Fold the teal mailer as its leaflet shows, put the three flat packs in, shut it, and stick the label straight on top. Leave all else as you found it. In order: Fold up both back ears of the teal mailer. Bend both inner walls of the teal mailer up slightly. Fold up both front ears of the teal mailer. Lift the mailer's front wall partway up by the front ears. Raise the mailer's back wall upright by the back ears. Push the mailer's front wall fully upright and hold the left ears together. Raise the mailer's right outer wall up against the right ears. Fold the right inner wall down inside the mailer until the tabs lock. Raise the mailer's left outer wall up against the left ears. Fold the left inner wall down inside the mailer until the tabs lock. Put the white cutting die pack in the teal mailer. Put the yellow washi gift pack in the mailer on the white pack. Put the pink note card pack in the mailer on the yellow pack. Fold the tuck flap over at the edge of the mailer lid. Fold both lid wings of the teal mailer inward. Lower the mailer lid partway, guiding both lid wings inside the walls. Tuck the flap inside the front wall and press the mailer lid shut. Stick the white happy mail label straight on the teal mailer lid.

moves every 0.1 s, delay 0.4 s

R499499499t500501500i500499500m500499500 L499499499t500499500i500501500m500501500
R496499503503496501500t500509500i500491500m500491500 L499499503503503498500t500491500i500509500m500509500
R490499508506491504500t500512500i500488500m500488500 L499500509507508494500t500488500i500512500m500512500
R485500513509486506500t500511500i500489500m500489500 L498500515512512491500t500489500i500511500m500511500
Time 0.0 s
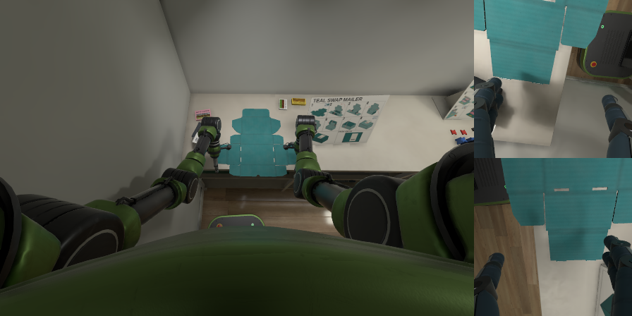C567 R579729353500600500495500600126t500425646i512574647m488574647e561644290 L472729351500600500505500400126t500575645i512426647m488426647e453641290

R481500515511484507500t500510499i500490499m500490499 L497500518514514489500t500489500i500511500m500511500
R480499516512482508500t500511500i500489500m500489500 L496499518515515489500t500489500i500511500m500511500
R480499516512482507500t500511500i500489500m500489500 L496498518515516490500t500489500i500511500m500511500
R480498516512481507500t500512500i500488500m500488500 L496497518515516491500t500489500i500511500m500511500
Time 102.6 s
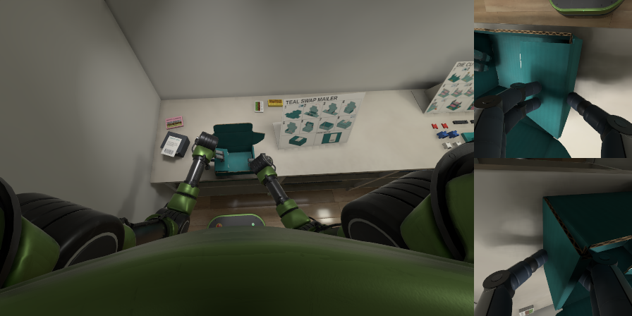C566 R523733348466586538406472479007t500486645i512510645m488509645e557651248 L474722347530595510405530496032t500526644i512477646m488477645e449650262

L501516499497499518500t500493499i500502500m500502500
L499512499t500492498i500503499
L498508499t500491498i500504499m500504499
L497506499499500500500t500490497i500505499m500504499
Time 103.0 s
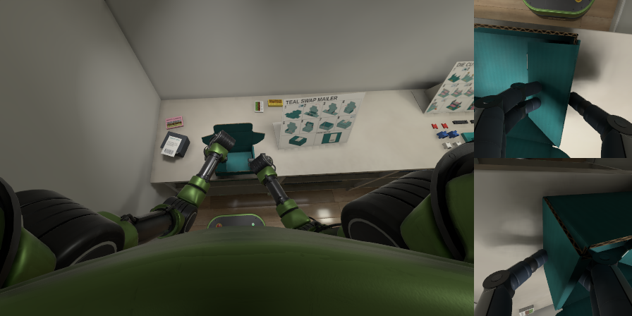C566 R523733348466586538406472479007t500486645i512510645m488509645e557651248 L475726347503600505400504493032t500526645i512477646m488477645e455648271

L496506499t500490497m500505499
L496505499t500490497i500504499m500505499
L495505499500500498500t500490498i500505499m500505499
L494504499500500497500t500490498i500506499m500506499
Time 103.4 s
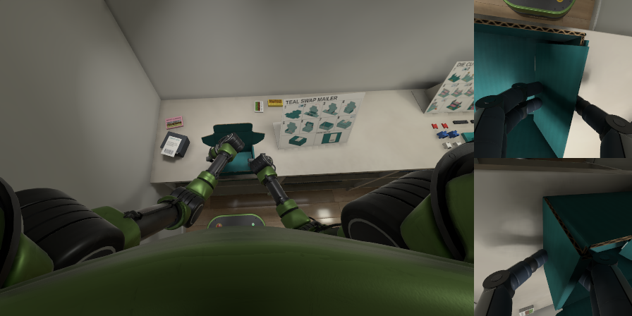C566 R523733348466586538406472479007t500486645i512510645m488509645e557651248 L474730347491599503401491492027t500524644i512480645m488480645e458647275

L493503498i500507498m500507498
Lt500491498i500509498m500509498
Lt500491498i500511497m500511497
Lt500491497i500512496m500512496
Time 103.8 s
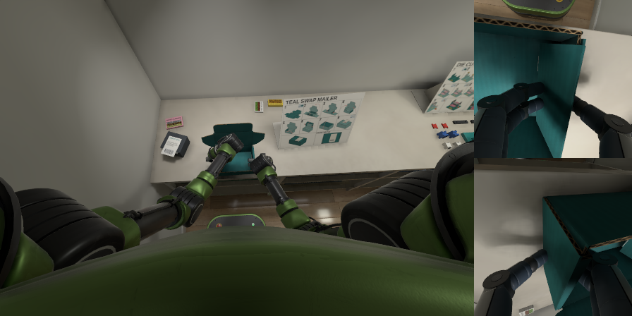C566 R523733348466586539406472479007t500486645i512510645m488509645e557651248 L473731347492600503401492493021t500519643i512481645m488481645e457647274

Lt500490497i500513496m500514496
Lt500489496i500514495m500514495
Lt500488496m500515495
hold
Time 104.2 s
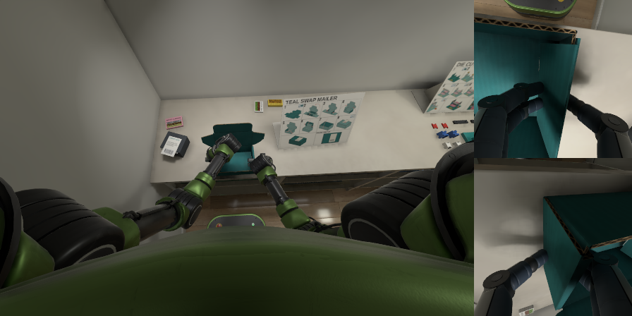C566 R523733348466586538406472479007t500486645i512510645m488509645e557651248 L472731347494600504400494493018t500516643i512481645m488481645e456647273

L498502499t500487496i500515495m500516494
Lt500486495i500516494m500517493
hold
Lt500485494i500517493m500518492
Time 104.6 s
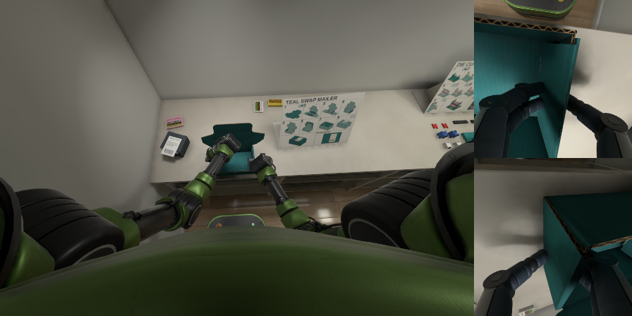C566 R523733348466586538406472479007t500486645i512510645m488509645e557651248 L472731347494600504400494493016t500516643i512482645m488482645e456647273

hold
L498503498t500484494i500518493m500519492
L498505498
L498507498t500483493i500519492m500520491
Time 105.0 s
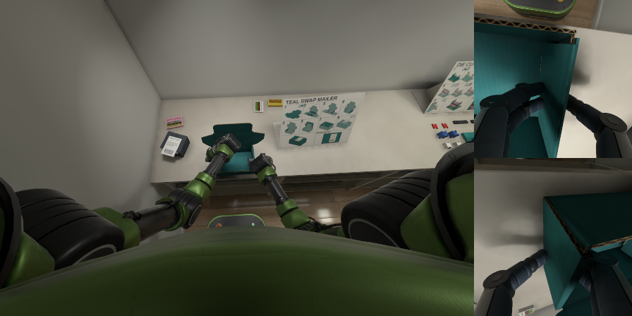C566 R523733348466586538406472479007t500486645i512510645m488509645e557651248 L472731347494600503400494493015t500515643i512483645m488483645e456647274

hold
L498506498499500499500
hold
hold
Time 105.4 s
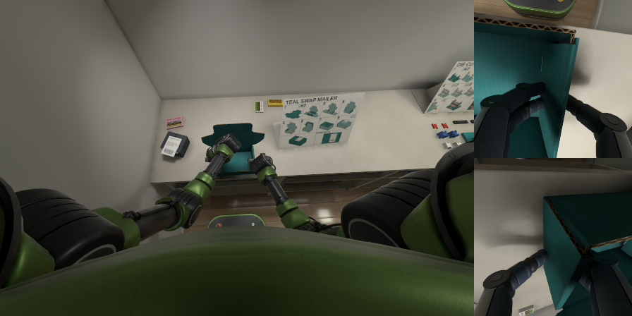C566 R523733348466586538406472479007t500486645i512510645m488509645e557651249 L471732347494600504400494493013t500514643i512484645m488484645e456647274

hold
hold
L499503498
L499501498
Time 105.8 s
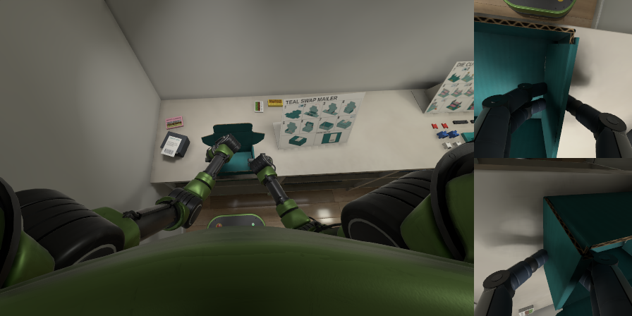C566 R523733348466586538406472479007t500486645i512510645m488509645e557651249 L471732347494600503400494493010t500513642i512486644m488486644e456647274

L498498498
L498495498t500485495i500515494
L498493498500501500500
Lt500491497i500512495m500513494
Lt500493498i500511495m500512495
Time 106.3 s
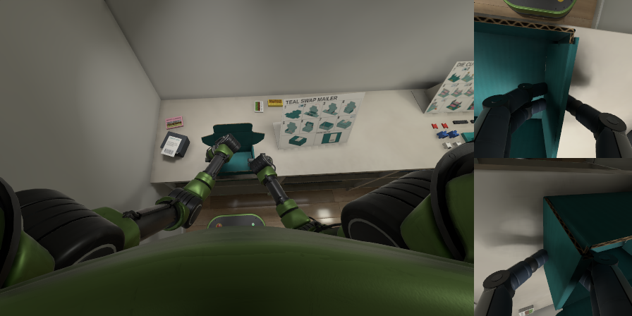C566 R523733348466586538406472479007t500486645i512510645m488509645e557651248 L471732347494600503400494493010t500513642i512486644m488486644e456647274

hold
Lt500490497i500513494m500514494
Lt500487495i500515493m500516493
Lt500485494i500517493m500517492
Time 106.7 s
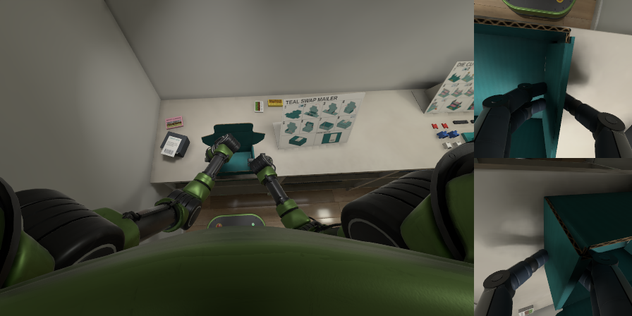C566 R523733348466586538406472479007t500487645i512511645m488510645e557651248 L471731346494600503400494494011t500513643i512485645m488486644e456648272

Lt500487495i500515494m500516493
Lt500491497i500513495m500514494
hold
Lt500489496i500515494m500516493
Rt500506498i500495499m500491496 L499500498503500497500
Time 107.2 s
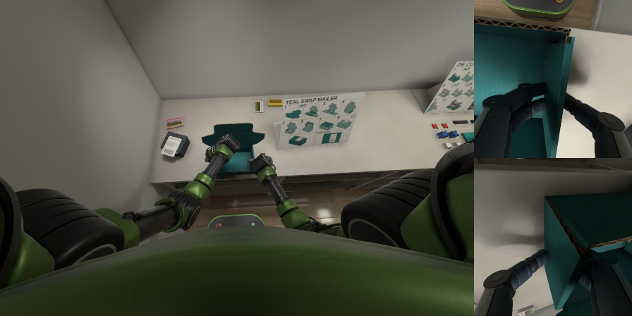C566 R523733348466586538406472479007t500487645i512511646m488510645e557651248 L471731346494600503400494494010t500513643i512486645m488486644e456648272

Rt500507498 L499502497508502493500t500490497i500513495m500514494
L498504495514503489500t500492498i500511495m500512495
Ri500495498 L498504493517504486500t500494499i500510496m500511496
Rm500490496 L497504493519504485500i500509496m500509496
L498505492519504485500t500495499m500508497
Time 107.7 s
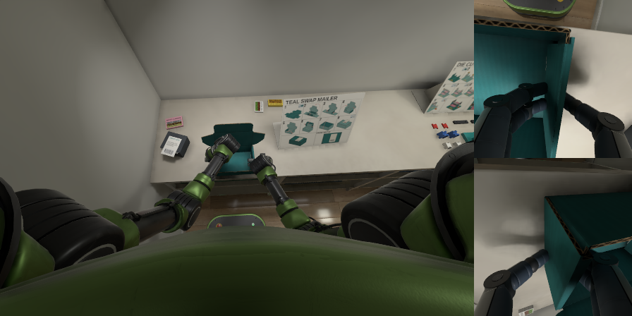C567 R523733348466586538406472479006t500487645i512511646m488510645e557651248 L471731346496600506400497494010t500514644i512486645m488487644e454648270

L498506492519504485500i500508497
L498507492519504484500m500507497
Rt500503499i500498499m500495498 L498507493516503487500i500507498
Rt500499500i500500501m500499500 L499506494510502491500
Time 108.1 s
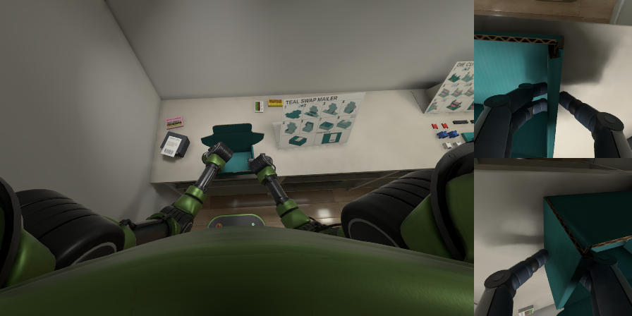C566 R523733348466586538406472479006t500487645i512510646m488510645e557651248 L471732346512596525401513499010t500514644i512486645m488488644e448651257

Rt500498500i500502500m500502500
Rt500497500i500503500m500503500
Rt500496500i500504500m500504500
Rt500492500i500509500m500508500
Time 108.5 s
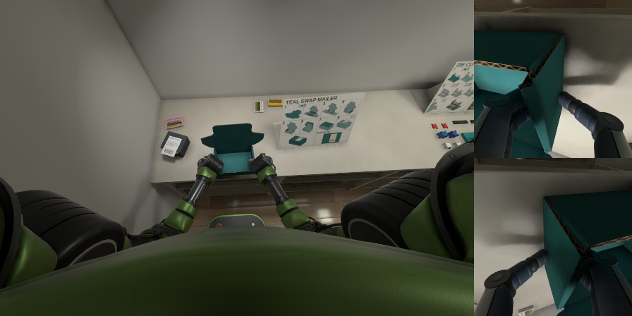C566 R523733348466586538406472479007t500487645i512511646m488511645e557651249 L471733345527587541404527506010t500514645i512486645m488488644e443651245

Rm500508500
Rm500506501
Ri500503500m500504501
hold
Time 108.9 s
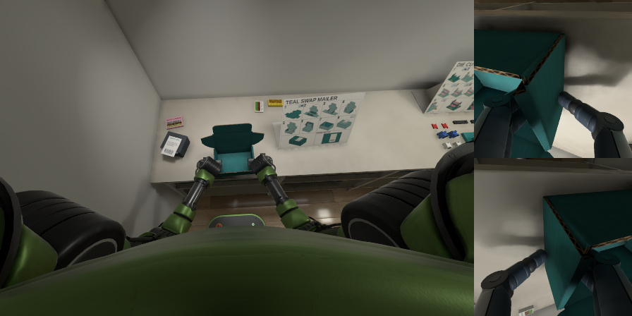C566 R523734348466586538406472479014t500483645i512514646m488514646e557651249 L471733345528586542404528507010t500514644i512486645m488488644e442651244

R500492499499500500500
R501479498498501499500i500501500
R502464497497502498500
R502452496495502497500
R495453499492502497500i500499500m500499500
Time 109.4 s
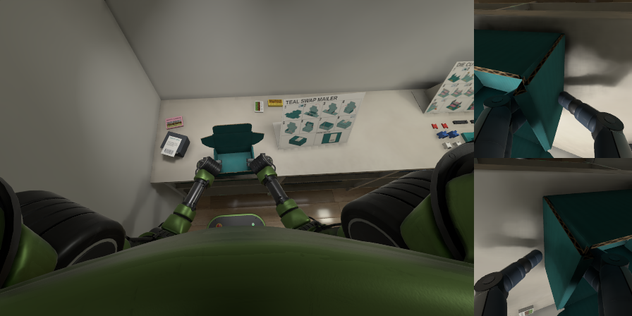C566 R523734348466586538406472479027t500477645i512521646m488521646e557651249 L471733345528586542404528507010t500514644i512486645m488488644e442651244

R484463506487502496500t500504499i500496499m500496499
R471476513483501496500t500501500i500499500m500499500
R462485519480501496500t500504499i500497499m500496499
R457491520479500496500t500500501i500500501m500499500 Lt500496499i500506498
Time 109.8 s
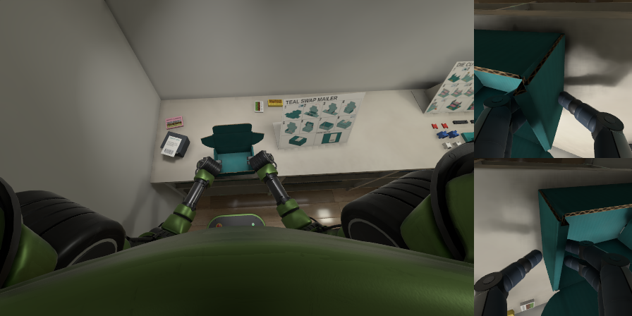C566 R524722348469588536405473482028t500477645i512522646m488522646e558651247 L471733345528586542404528507010t500514645i512486645m488488644e442651244

R454493519479500496500t500504499i500497499m500497499
R450496514483500495500t500500501i500500501m500500501
R444498509489501492500t500499501i500501501m500502501
R439501504495501490500i500502501
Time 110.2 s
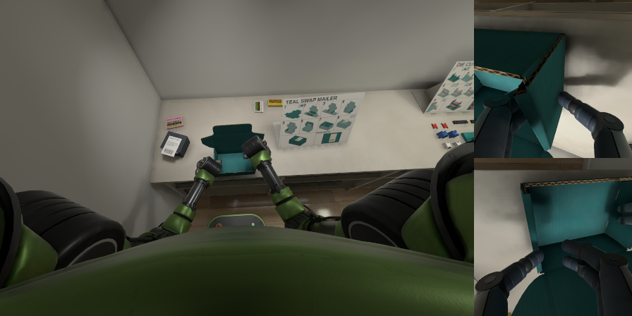C566 R515715352473594520404475488022t500480644i512519646m488519646e550651264 L471733345528586542404528507010t500514644i512486645m488488644e442651244

R435504501499501488500i500501500
R438505500500500489500
R444504499501500490500
R459503499501500493500
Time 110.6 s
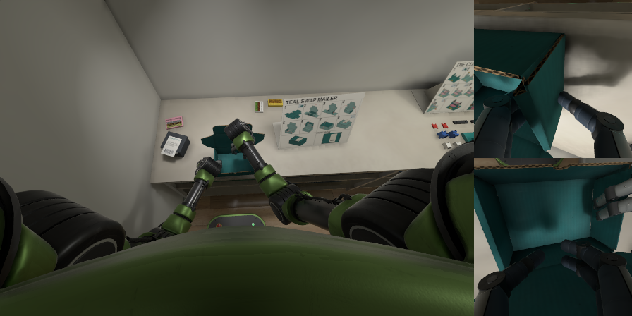C566 R499714356479598503402480493022t500480645i512520647m488519647e537646282 L471733344528586542404528507010t500514644i512486645m488488644e442651244

R476501498
hold
hold
R500499500500500500500
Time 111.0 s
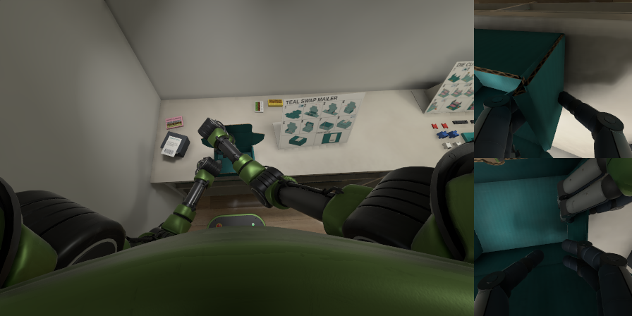C566 R480716356492600503401492494024t500479646i512520647m488520647e521637292 L471733344528586542404528507010t500514644i512486645m488488644e442651244

hold
hold
hold
hold
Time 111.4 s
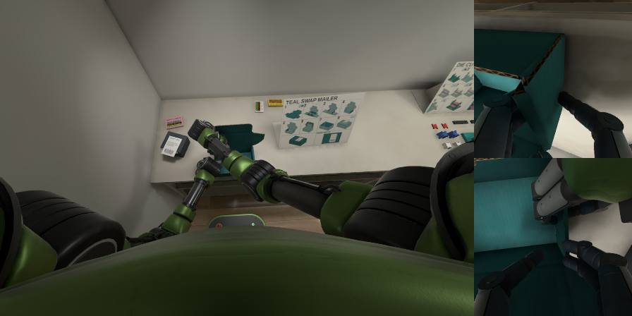C566 R476716356494600503400494494024t500479646i512520647m488520647e518635293 L471733344528586542404528507010t500514644i512486645m488488644e442651244

hold
R501500499
R502500499
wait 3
R500502497
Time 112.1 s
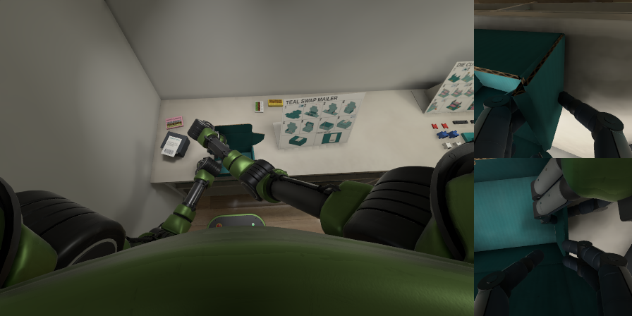C566 R476716356494600503400495494024t500479646i512520647m488520647e518635293 L471733344528586542404528507010t500514644i512486645m488488644e442651244

R500506496
R500508495
R500509495
R500506496
hold
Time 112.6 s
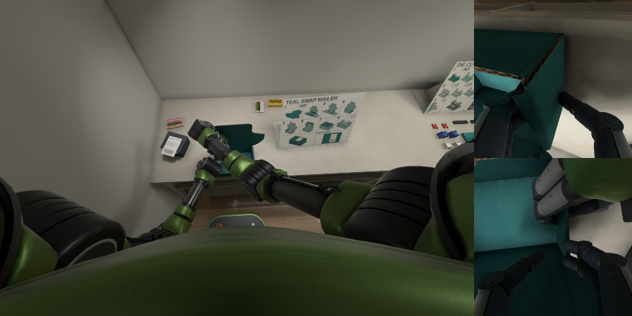C566 R476717356494600503400495494024t500479646i512520647m488520647e518635293 L471733344528586542404528507010t500514644i512486645m488488644e442651244

Lt500495498i500507497m500508497
hold
Ri500503502m500502501
hold
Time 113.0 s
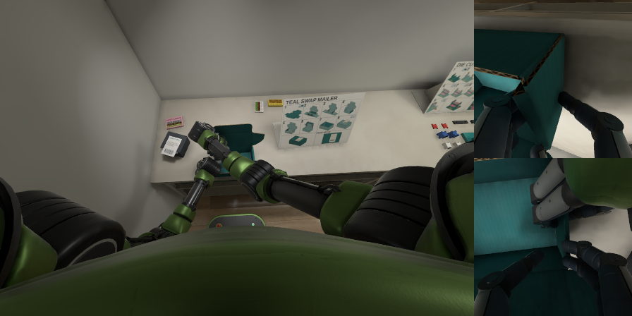C566 R475719355494600503400494494022t500479646i512518646m488519646e518635293 L471733344528586542404528507009t500514644i512487645m488488644e442651244

Ri500504502m500503501
R501504497 L500503496t500488496i500512496m500512495
R502505498 L499503494t500481492i500517493m500517492
Ri500505502m500504501 L499503493t500481491m500517491
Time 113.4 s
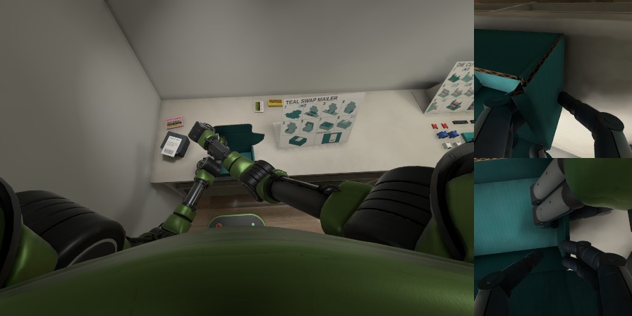C566 R475719355494600503400494494022t500479646i512518646m488519646e518635293 L471733344528586542404528507008t500514644i512487644m488488644e442651244

R502505498 Lt500481491i500515493m500517491
R502505498i500506503 L500503494
Li500515493m500516492
hold
Ri500504501
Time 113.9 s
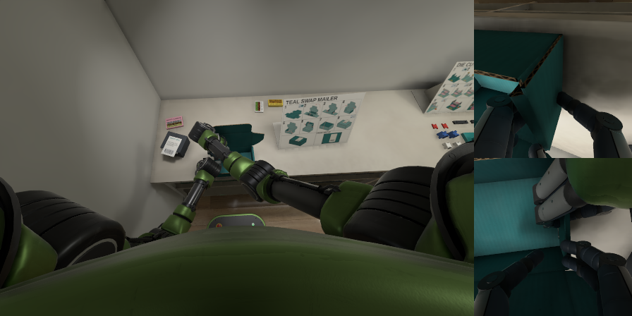C566 R476719355494600503400494494023t500479646i512519646m488519646e519636293 L470733344528586542404528507004t500512643i512490644m488491643e442651243

hold
hold
R499493499m500500501 Lt500484493i500514495m500514494
R498486499m500499500 L502502497t500487495i500511496m500511495
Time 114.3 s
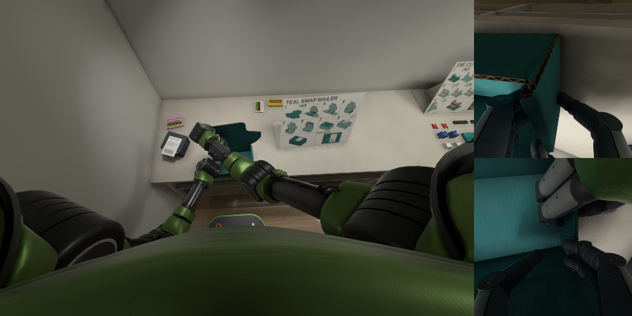C566 R476720355494600503400494494025t500479646i512520647m488522647e519635293 L470733343528586542404528507004t500512643i512490644m488492643e442651243

R498486499i500503500 Lt500490496i500509497m500509496
Ri500501499 Lt500492497i500508497m500508496
Ri500498499 L501502498t500493498i500507498m500508497
Ri500497499 Lt500494498i500506498m500508497
Rm500499500 Lt500494499m500508497
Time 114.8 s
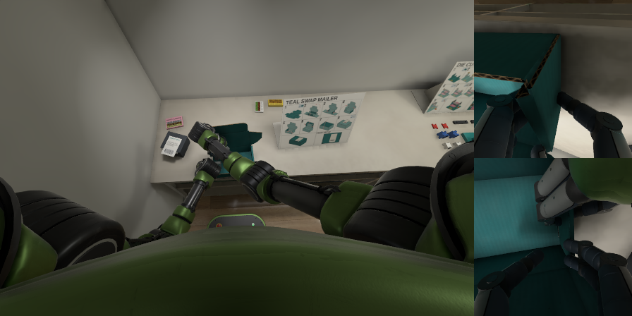C566 R475717354494600503400494494026t500479646i512523648m488521647e519636292 L470733343528586542404528507004t500512644i512490644m488491643e442651242

R501499499 L500502498t500495499m500508497
Li500506498
Lt500496499m500508497
R501501498500499500500 Lm500507497
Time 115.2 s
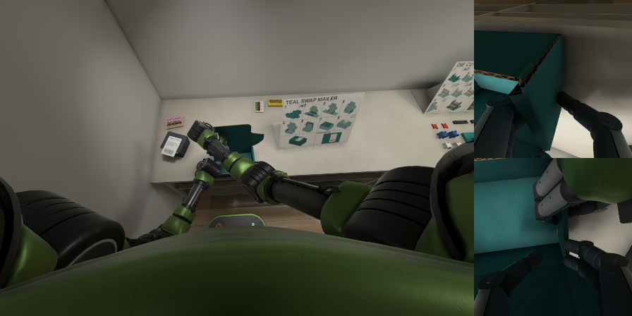C566 R475716354494600503400495494025t500479646i512521647m488521647e519636292 L471733343528586542404528507005t500512644i512489645m488490644e442651243

R501504497 Li500506498
R501506496
R502508496500499500500
R502508496
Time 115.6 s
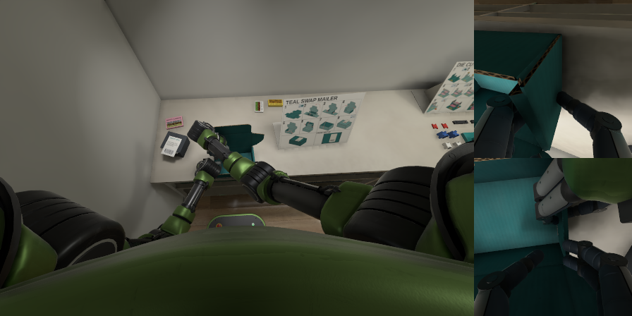C566 R475716354494600503400495493024t500479646i512521647m488520647e519636292 L471733343528586542404528507006t500512644i512489645m488490644e442651243

R502508496
R502507496500499500500
Rm500501500
hold
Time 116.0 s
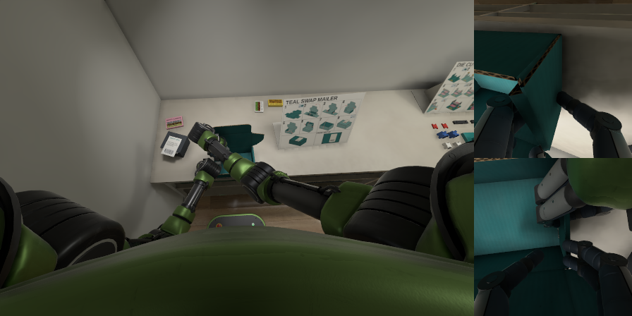C566 R476718353494600503400495492024t500479646i512520646m488520647e519636291 L471733343528586542404528507006t500512644i512489645m488490644e442651243

hold
Ri500503502m500503501
hold
R501499500i500503502 Li500505498m500505498
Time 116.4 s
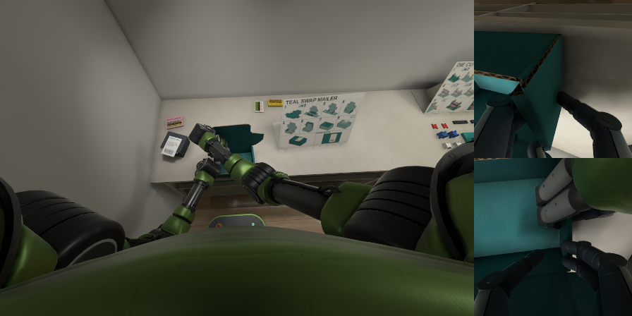C566 R476720353494600503401494492022t500479646i512518646m488518646e519637291 L470733343528586542404528507005t500512644i512489645m488490644e442651243

R500494501 Li500504498
R499488503i500503501 L502502499t500496499
R497486508 L501502503m500504499
R496489512m500500499 L500502507i500504499
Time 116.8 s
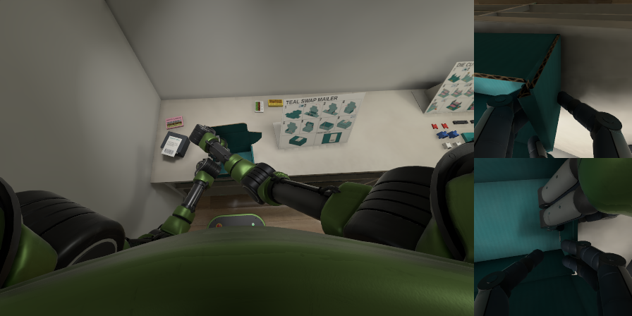C566 R476720353494600503401494491023t500479646i512519647m488519646e520637291 L470733343528586542404528507005t500513645i512490645m488491644e442651243

R496494510i500500499m500499500 L499502510t500498499
R498497507i500499499 L499502511
L500502508t500497499i500505498m500507497
R501499500
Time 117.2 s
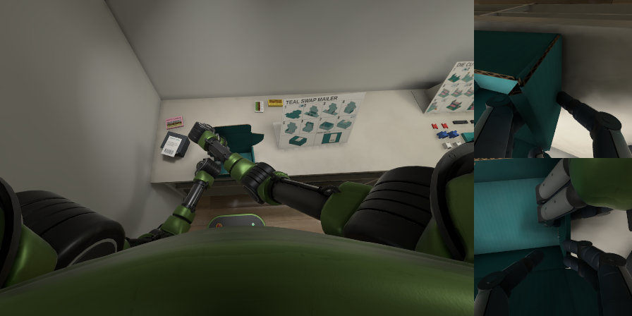C566 R476717354494600503401495491025t500479646i512521648m488521647e519637291 L470733343528586542404528507006t500512644i512489645m488489644e442651243

hold
hold
hold
hold
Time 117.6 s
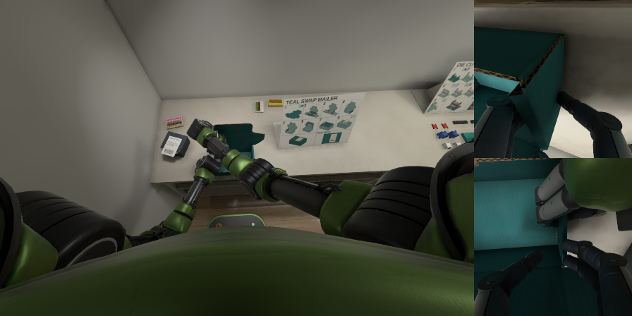C566 R475716357494600503401495491024t500479646i512520647m488520647e518634294 L470733346528586542404528507006t500512644i512489645m488489644e443651245

R501505500500503500500
R501510499501505500500
R503512499
R504512499500503500500
hold
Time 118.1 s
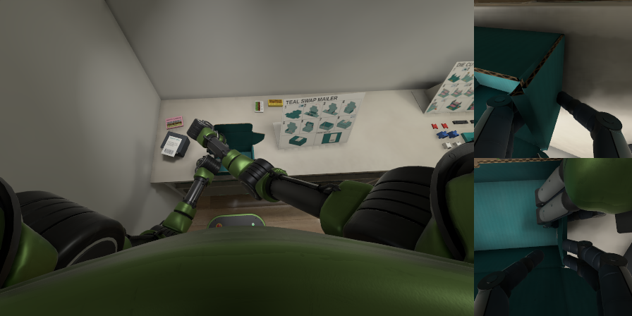C566 R475716357494600503401495491024t500479646i512520647m488520647e518635294 L470733347528586542404528507006t500512644i512489645m488489644e443651246

R504508499
hold
Ri500500501
hold
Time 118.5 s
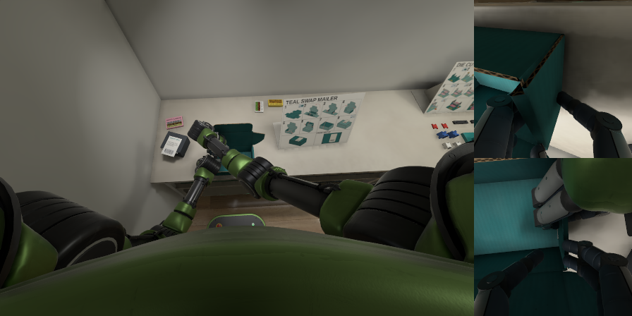C566 R475719357494600503400494496024t500479646i512520646m488520647e517633295 L470733347528586542404528507006t500512644i512489645m488489644e443651246

Ri500500502m500501501
R505508499
R506510499
R508512499
R509514499i500500502
R509515499
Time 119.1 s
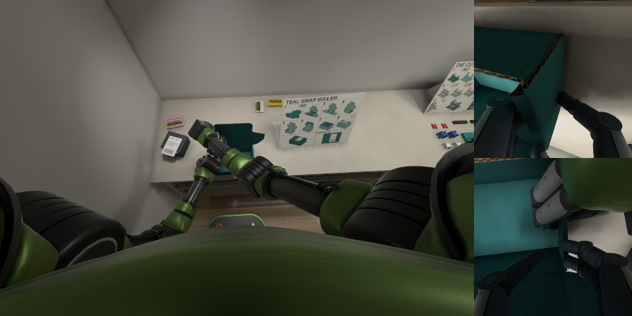C566 R475719357493600503400493496024t500479646i512520646m488520646e517633296 L470733347528586542404528507006t500512644i512489645m488489644e443651247

hold
hold
Ri500498503
R507514499
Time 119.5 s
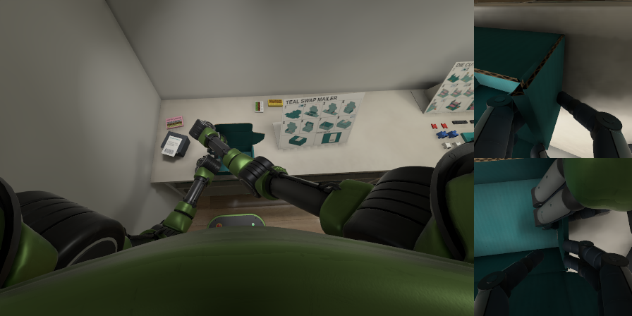C566 R475719358492600503400492496025t500479646i512521646m488521646e518634296 L470733348528586542404528507006t500512644i512489645m488489645e444651248

Rm500499501 Lt500498500i500502500m500504499
Ri500497503
R508516499 Li500503499m500505498
R510518499 Lt500496499m500506498
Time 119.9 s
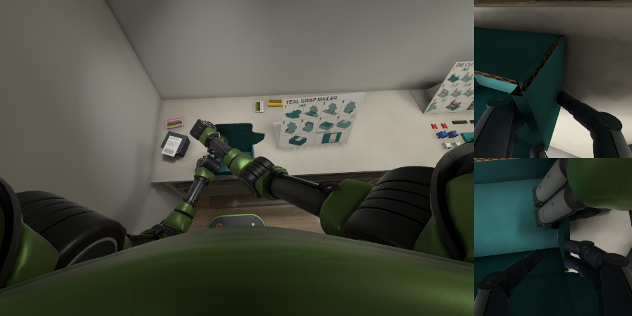C566 R476719358492600503400492496025t500479646i512521646m488521646e518634296 L470734348528586542404528507006t500512644i512489645m488489645e444651248

R512520499m500498501 Li500505498
R501501502500500500500i500496503
Lt500495498m500507497
Li500505498m500508497
